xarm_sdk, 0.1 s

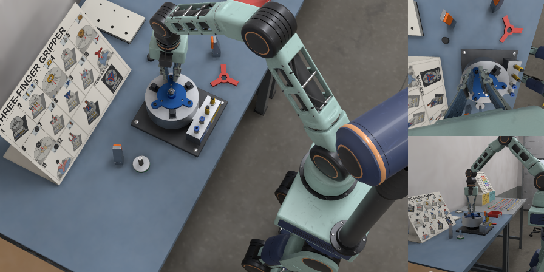R 549 -101 130, 0 0 -100, -95 -30 0, 16. Base. Camera 49 682 1849, 17 -35 -92, -89 -47 1
arm.set_servo_cartesian([549.5, -100.8, 129.6, -179.8, 0.2, -72.5])
arm.set_gripper_position(98)
base.move(0.0, 0.0, 0.0)

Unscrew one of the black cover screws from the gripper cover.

arm.set_servo_cartesian([549.1, -99.9, 129.6, -180.3, 0.1, -99.0])
base.move(-0.1, 0.2, 0.0)
